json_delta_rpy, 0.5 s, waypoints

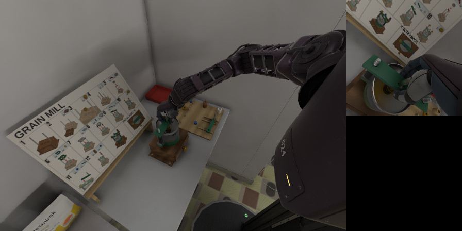R 443 -246 197, -9 4 -100, 97 -22 -9, 28, tips 12 18 104, 20 59 105, 5 59 105, -9 36 47, -18 35 43. Base. Camera 262 182 742, 22 -63 -74, -96 -29 -4

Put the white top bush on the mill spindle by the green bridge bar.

{"arm": {"position": {"x": -8.3, "y": -31.1, "z": 29.1}, "rotation": {"roll": -0.9, "pitch": -0.8, "yaw": -2.4}, "grip": 0.48, "thumb": {"thumb_x": 0.0, "thumb_y": -5.0, "thumb_z": 0.0}, "index": {"index_x": 0.0, "index_y": 5.6, "index_z": 0.0}, "middle": {"middle_x": 0.0, "middle_y": 6.1, "middle_z": 0.0}, "ring": {"ring_x": 0.0, "ring_y": -1.5, "ring_z": 4.6}, "little": {"little_x": -0.1, "little_y": -1.6, "little_z": 5.3}}, "base": {"forward": 0.0, "left": -0.1, "turn_left": 0.0}}
